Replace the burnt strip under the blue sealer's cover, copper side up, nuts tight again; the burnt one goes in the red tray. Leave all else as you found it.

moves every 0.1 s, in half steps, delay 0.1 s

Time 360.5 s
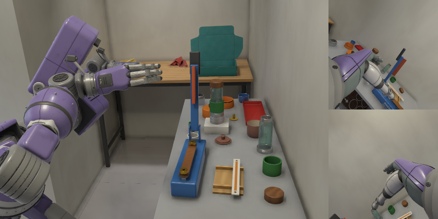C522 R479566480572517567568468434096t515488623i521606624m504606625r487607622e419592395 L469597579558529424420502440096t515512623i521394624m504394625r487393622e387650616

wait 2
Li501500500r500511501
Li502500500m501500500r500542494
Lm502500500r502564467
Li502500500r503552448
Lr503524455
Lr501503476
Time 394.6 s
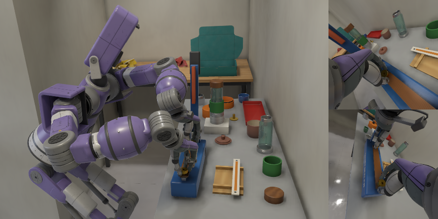C522 R504650485500600500569500573023t515528624i524566625m506565625r490542556e418616462 L515650534500600500436500423023t516473625i524434625m506435626r490458557e495595589

R499500502500594500500 L500500500500592500500t500502500i500498500e532486568
R499500502500600500500r500500501 L499500502500598500500i500499500m500498500r500500501
R499500502500600500500t500499500m500501500r500499504 L499500502499600502500m500499500r500501505
R500500500500602500500r500499505 L500500500499602502500
R502498501500604500500r500499506e540488505 L502500501499602502500r500501506
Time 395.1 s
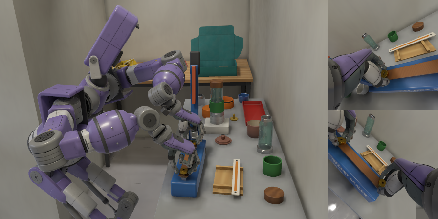C522 R504650485499600500600501498026t515527624i524568625m506567625r490541557e410614461 L514650534500600500400500496028t515475625i524432625m506432626r490459558e503592607

R503500499500606500500r500500506 L502500501499604502500r500501505
R503498499498596499500 L502500501498594499500
R500500500498558499500r500500503 L502502501498556499500r500500502e507512544
Lr500500501
L499498497
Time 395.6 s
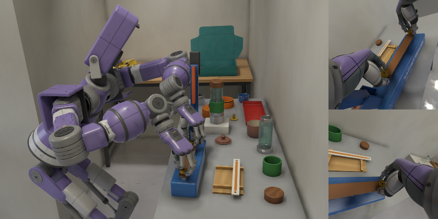C522 R504650485501600500566499425027t515526624i524568625m506568625r490541565e423612464 L515650535501600500429501571028t515475625i524432625m506431626r490460565e508596627

Lr500500501
Rt500503500i500497500m500497500 Lt500495500i500503500m500504500
Rt500505500i500495500m500495500 Lt500494500i500505500m500506500
R500500500502496501500m500495500 L500502500502496501500t500494500i500505500
R500500500500490500500t500499500m500495500 L500500500502490501500t500500499i500505500
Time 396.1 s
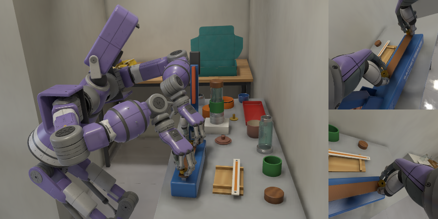C522 R504650485500600500566500425023t515527625i524565625m506565625r490540566e424612464 L515650534500600500429500571023t515473625i524434625m506434626r490460566e508596627

R501502498500486500500t500504499i499498499m500499499 L500500500500484500500t500494498i499502499m500503498
R500502500500476500500t500510497i499496498m500497498r500500498 L500502500500476500500t501488497i499504499m500505498r500500498
R499500502500460500500t501516496i499494499m500496498r500500497 L499502502500462500500t501483496i499506498m500507497r500500497
R500500500500432500500t501516496i499494499m500495498 L500500500500432500500t502484496m500508497
R500500500502408501500t500514496i499493498m500494498r500500497 L501500498500406500500i499507498r500500497e481480420
